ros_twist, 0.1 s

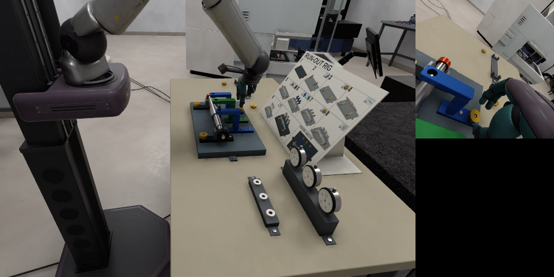R 573 80 946, 3 13 -99, 25 96 14, 36, tips 15 21 124, 24 73 126, 6 71 125, -10 41 65, -21 38 61. Base. Camera 240 -740 1331, 20 81 -55, 98 -22 4

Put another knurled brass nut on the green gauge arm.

twist: {linear: {x: 0.000, y: 0.000, z: 0.000}, angular: {x: 0.00, y: 0.00, z: 0.00}}
gripper: {position: 0.056}
thumb: {thumb_x: 0.000, thumb_y: -0.117, thumb_z: -0.008}
index: {index_x: -0.032, index_y: 0.109, index_z: -0.017}
middle: {middle_x: 0.000, middle_y: -0.078, middle_z: -0.164}
ring: {ring_x: 0.000, ring_y: 0.000, ring_z: 0.000}
little: {little_x: 0.000, little_y: 0.000, little_z: 0.000}
cmd_vel: {linear: {x: 0.000, y: 0.000}, angular: {z: 0.00}}
